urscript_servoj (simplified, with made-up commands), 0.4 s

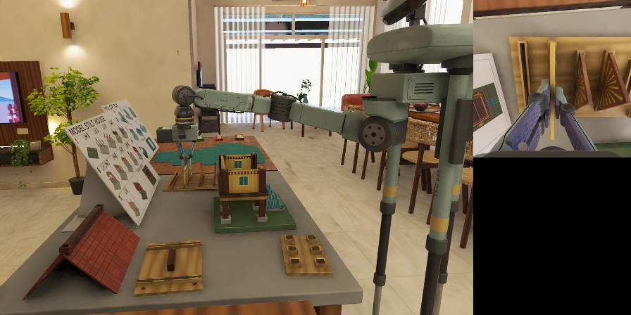R joints 49 98 -85 64 -85 99 -70, 836 -183 68, 0 0 -100, -100 7 0, 5. Torso joints 582. Base. Camera 742 996 384, -7 -97 -24, -100 7 -2
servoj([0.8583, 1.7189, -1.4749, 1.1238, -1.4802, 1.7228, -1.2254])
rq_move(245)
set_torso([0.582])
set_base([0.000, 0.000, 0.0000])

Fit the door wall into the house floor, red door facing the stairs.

servoj([0.8609, 1.8146, -1.4108, 1.1611, -1.4082, 1.8134, -1.1656])
rq_move(255)
